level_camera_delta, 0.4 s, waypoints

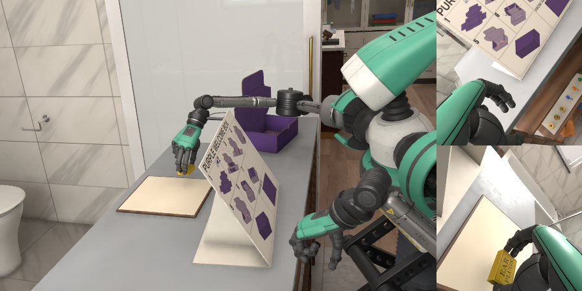R -147 571 1239, -22 98 1, -38 -8 -92, 50, tips 15 11 125, 23 76 126, 7 76 125, -10 42 56, -22 42 51. L 164 545 689, 2 100 -1, 79 -2 -61, 40, tips 15 -19 125, 24 -74 125, 7 -74 125, -10 -40 66, -21 -39 59. Base. Camera 645, -3 38 93, 100 8 0

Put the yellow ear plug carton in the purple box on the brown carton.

R614471597501498500485t501512499i499494499m500494499r500500501l500500500 L500500500500500500499t500500500i500500500r500500500l501500499 B500500500
